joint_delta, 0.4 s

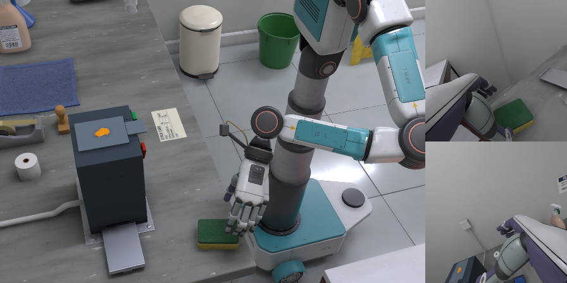R joints 66 41 -43 131 -142 77 -62, 511 -29 455, 39 81 -43, 91 -41 4, 93, tips 15 -10 122, 21 103 119, 4 105 123, -13 105 119, -28 101 98. L joints -3 65 -14 121 12 -87 116, 428 445 95, 35 0 -94, -27 -96 -10, 82, tips 15 1 122, 21 -96 121, 4 -97 123, -12 -97 120, -28 -96 102. Torso joints 548. Camera 704 1041 1004, -24 -65 -72, -95 30 5

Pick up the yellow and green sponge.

R500500500500500499500500 L501492493491490509498499t500501500i500500500m500500500r500500500l500500501
